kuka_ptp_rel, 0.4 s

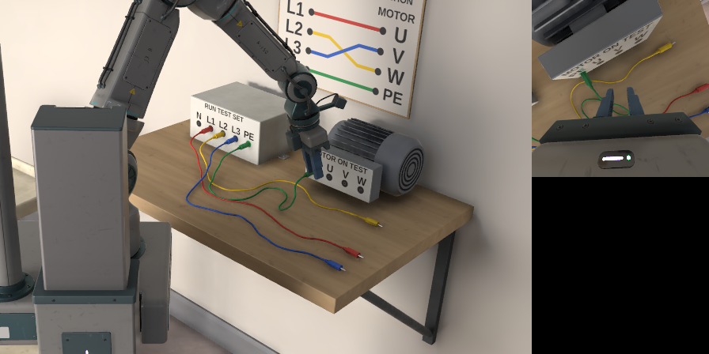R joints 34 27 -30 113 23 29 -9, 318 -447 96, 10 -26 -96, -94 -35 -1, 24. Torso joints 509. Base. Camera -1280 -162 863, 89 -10 -44, -8 -100 5

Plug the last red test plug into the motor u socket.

PTP_REL {A1 -1.16, A2 0.85, A3 -7.41, A4 1.72, A5 0.82, A6 0.29, A7 10.87}
